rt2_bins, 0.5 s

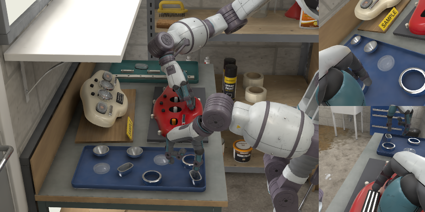R 434 -31 68, -47 1 -88, 1 100 1, 50, tips 22 8 153, 21 102 155, 9 56 79. L 457 386 68, -1 0 -100, -90 43 1, 41, tips 22 -16 153, 21 -100 155, 8 -54 93. Base. Camera 451 1592 925, 6 -88 -48, -100 -6 -1

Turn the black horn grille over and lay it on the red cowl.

0 128 126 127 128 128 128 180 128 128 128 128 128 128 128 128 128 128 128 128 128 128 128 166 128 128 128 128 128 128 128 128 128 128 128 128
